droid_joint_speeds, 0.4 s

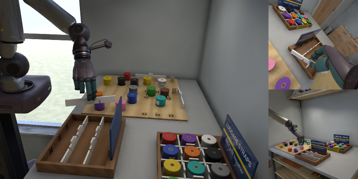R joints -22 6 -37 119 -41 43 86, 422 -176 118, 0 1 -100, 30 -95 -1, 2, tips 15 38 124, 23 55 126, 7 55 125, -10 41 61, -21 40 55. Torso joints 598. Base. Camera 576 -857 455, 1 91 -41, 100 0 2

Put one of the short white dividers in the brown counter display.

[0.20, 0.44, -0.07, -0.25, 0.29, 0.08, 0.24, 1.00, 0.000, 0.000, 0.000, 0.000, 0.000, 0.000, 0.000, 0.000, 0.000, 0.000, 0.000, 0.000, 0.000, 0.000, 0.000, 0.000, 0.000, 0.000, 0.000]
